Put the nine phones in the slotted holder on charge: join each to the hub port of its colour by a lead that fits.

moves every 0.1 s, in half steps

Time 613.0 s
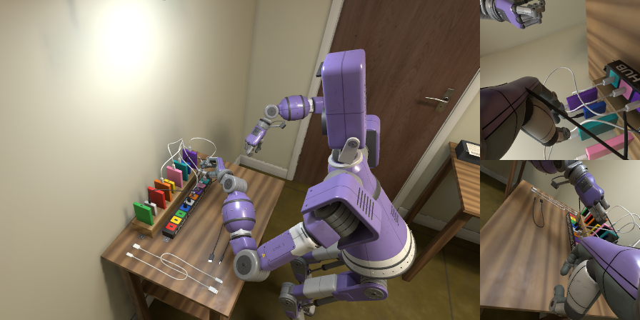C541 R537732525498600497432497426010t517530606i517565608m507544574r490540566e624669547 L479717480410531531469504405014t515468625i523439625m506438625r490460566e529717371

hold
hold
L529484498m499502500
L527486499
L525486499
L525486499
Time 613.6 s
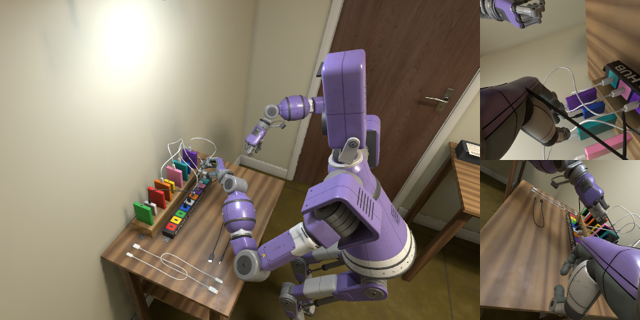C541 R537732525498600497432497426010t517530606i517565608m507544574r490540566e624670547 L479717480410531531469504405015t515468625i523439625m506438625r490460566e529717371

L523488500m500502499
L521488500
L521488500
L519488501m500502500
L505486505
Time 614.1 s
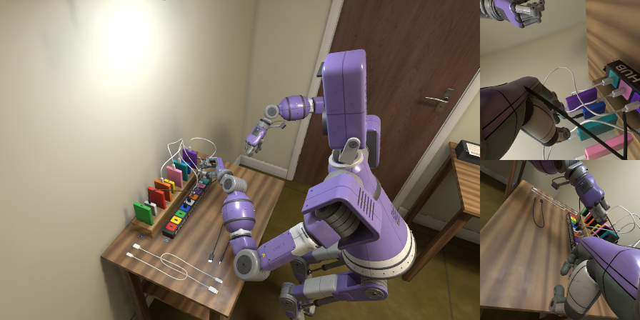C541 R537732525498600497432497426010t517530606i517565608m507544574r490540566e624670547 L478717480410531531468505405014t515468625i523439625m506439625r490460566e529717372

L490484509
L475484515m500501500
L466488518
L459494518
L455496517m500499500
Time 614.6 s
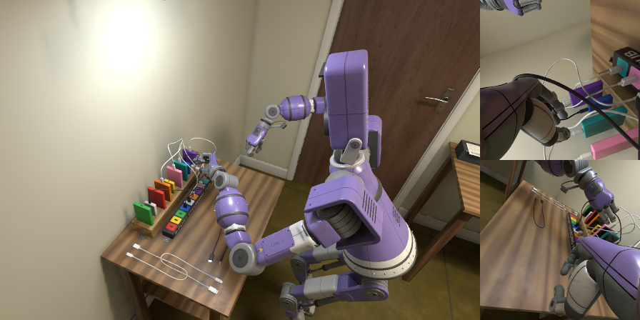C541 R537732524498600498432497426010t517530606i517565608m507544574r490540566e624670547 L470714484411530534466506406013t515468625i523439625m506440625r490460566e525713375

L470498511
L487498506
Lm501499501
hold
hold
L500500500489504505500
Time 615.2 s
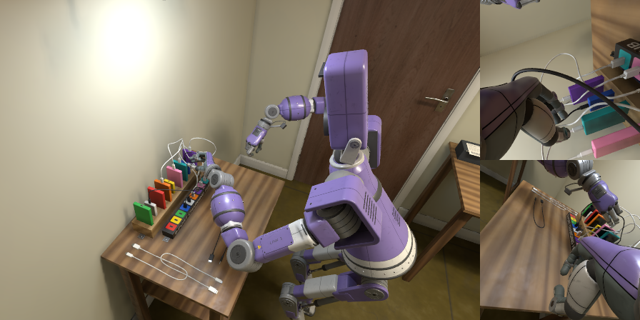C541 R537732524498600498432497426010t517530606i517565608m507544574r490540566e624670547 L467714485411529535466506406014t515468625i523439625m507439626r490460566e523711376

L500500500474508510500
L500498500464512514500m499499499
L500498500464512514500
L499498498464512514500
L500498500466512512500
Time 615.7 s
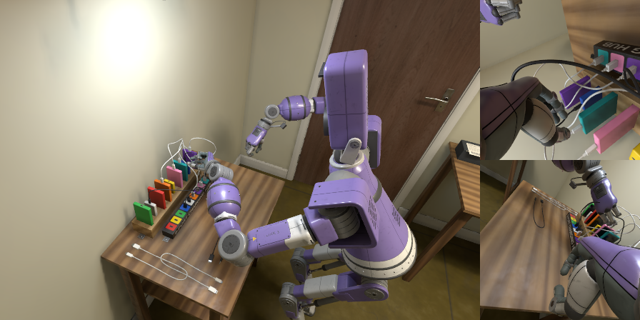C541 R537732524498600498432497426010t517530606i517565608m507544574r490540566e624670547 L467714485411529535458478412015t515468625i524439625m506438625r490460566e514699376

L498500499464512512500
L498500499464512512500m500501500
L500498500466512514500
L501496502464512514500
L501500502466510514500
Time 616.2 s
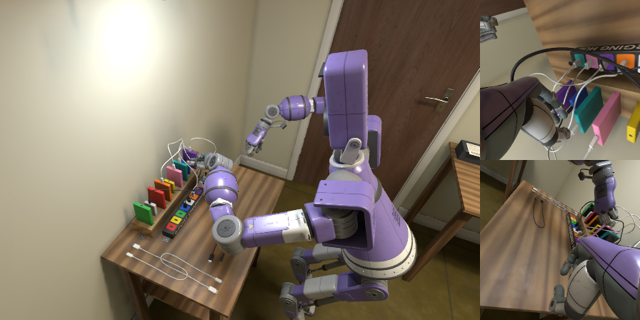C541 R537732524498600498432497426010t517530606i517565608m507544574r490540566e624670547 L467714485411529535454447428014t515468625i524439625m506439625r490460566e509687380

L501498502464510514500
L500500500464510512500m500500501
L500498500464512512500
L500500500464512512500
L500498500466512514500
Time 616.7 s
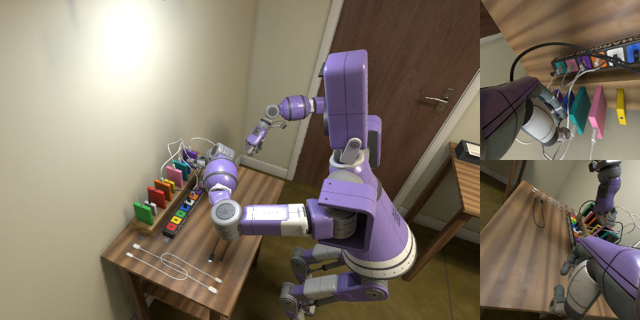C541 R537732524498600498432497426010t517530606i517565608m507544574r490540566e624670547 L467713485411529535456423454014t515468625i524439625m506438626r490460566e507678387

L500498500466510514500m501500500
L500498500464510514500
L501498502464510514500m500500499
L501498502466512514500
L500500500477508508500
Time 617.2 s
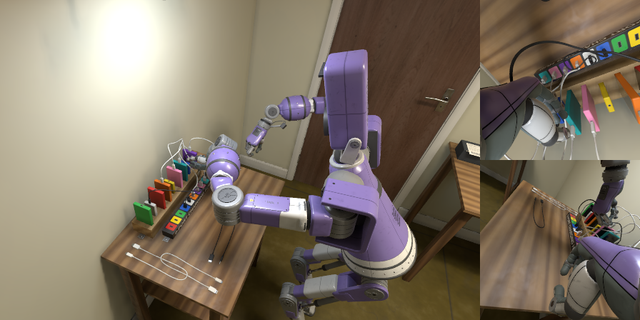C541 R537732524498600498432497426010t517530606i517565608m507544574r490540566e624670547 L467713485411529535464408484014t515468625i523439625m506439625r490460566e507671395

hold
hold
L498494501499506502500
L497488503496512507500
L494484502494518510500
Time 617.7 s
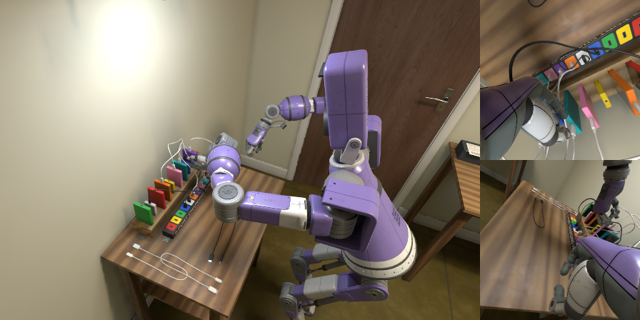C541 R537732524498600498432497426010t517530606i517565608m507544574r490540566e624670547 L467712485412528538466406491014t515468625i523439625m506439625r490460566e507670396

L494482502495520512500
L492482502493522512500
L493482504494522514500m500500501
L493480504493522512500
L492480502493520512500
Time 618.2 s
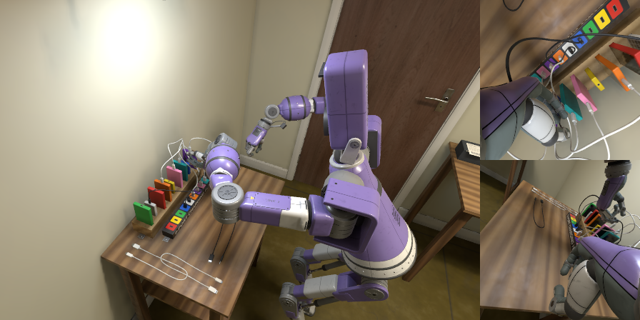C541 R537732524498600498432497426010t517530606i517565608m507544574r490540566e624670547 L466707487418521553476403502014t515468625i523439625m506438626r490460566e506667392

L492480502493520512500
L495482504493522512500
L493482504495522512500
L493482504495522512500m500500499e498482484
L492482502494520514500
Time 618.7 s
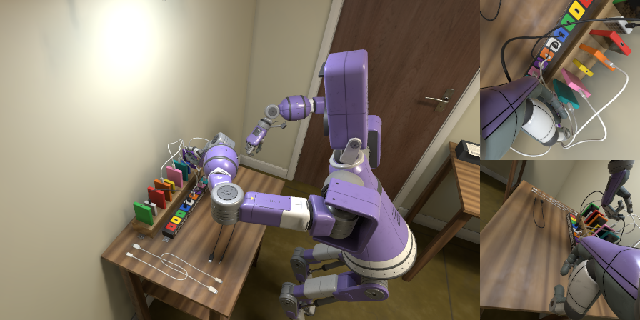C541 R537732524498600498432497426010t517530606i517565608m507544574r490540566e624670547 L464702488427516566488401510014t515468625i524439625m506439626r490460566e505664389

L493478504494520514500
L493482504493522512500
L490480503493522512500
L492482502493520512500
L495484504496516509500
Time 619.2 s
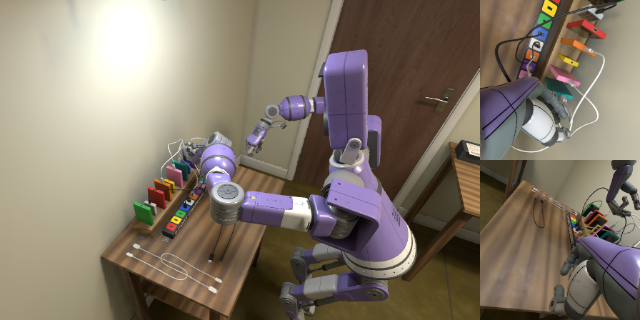C541 R537732524498600498432497426010t517530606i517565608m507544574r490540566e624670547 L463697489439512578502402517014t515468625i523439625m506439625r490460566e505660386

L497492503497510505500
L498496501
hold
Lm500499501
hold
L498496499
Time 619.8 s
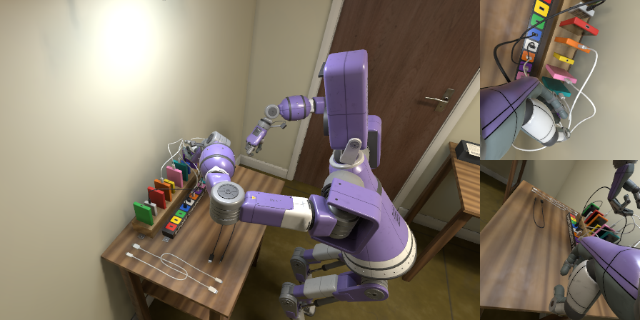C541 R537732524498600498432497426010t517530606i517565608m507544574r490540566e624670547 L462695490442512581505402519014t515468625i523439625m506438626r490460566e505659386

L498492499
L496488499
L498488499
L498488499m500501500
L498488499m500501499
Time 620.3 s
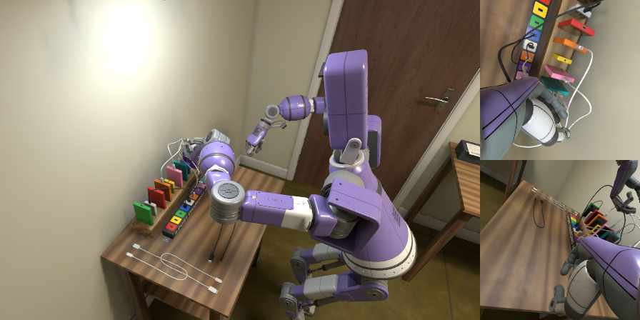C541 R537732524498600498432497426010t517530606i517565608m507544574r490540566e624670547 L462693489442512581505402519014t515468625i524439625m506438626r490460566e505658385

L496488501
L496488501
L498488501
L498488499
L498488499
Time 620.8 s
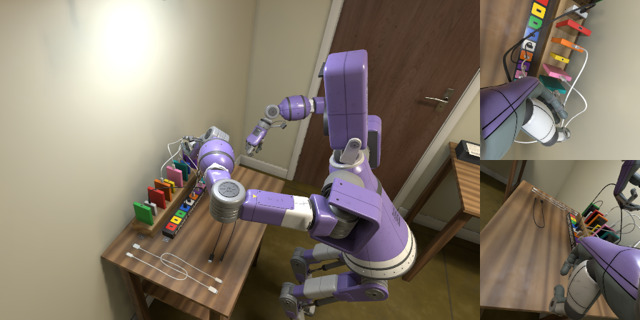C541 R537732524498600498432497426010t517530606i517565608m507544574r490540566e624670547 L461690489442512581505402518014t515468625i523439625m506439625r490460566e505657385

L496488499
L496488499
L498488499
L498490499
L498488499m500500501
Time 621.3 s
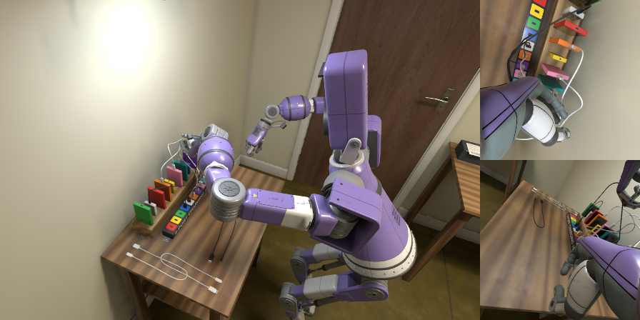C541 R537732524498600498432497426010t517530606i517565608m507544574r490540566e624670547 L460687489442512581505402518014t515468625i524439625m506439625r490460566e505655385

L498486499
L499486496
L499486496
L497486497
L498486499
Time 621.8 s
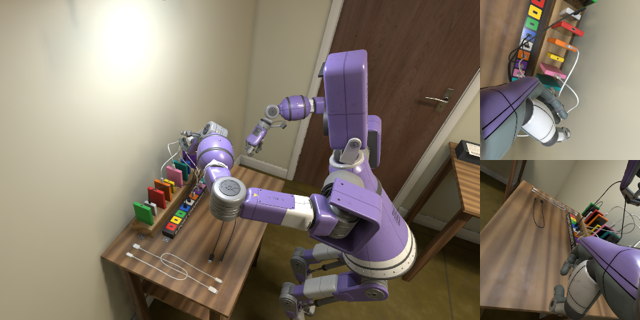C541 R537732524498600498432497426010t517530606i517565608m507544574r490540566e624670547 L459684489442512581506402518014t515468625i523439625m506438626r490460566e505654385

L498488499m499500499
L499488498m500500499
L499488498
L502500499500500500500
hold
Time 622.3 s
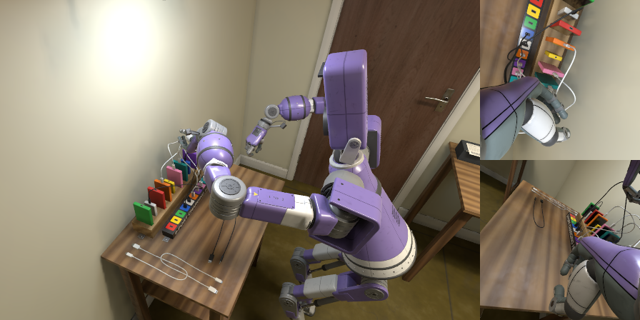C541 R537732524498600497432497426010t517530606i517565608m507544574r490540566e624670547 L459682489442511580506402517014t515468625i523439625m506439625r490460566e505653385

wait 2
L501500498
L501500498
R499498498
R489494497495504505500
R475488492491506513500
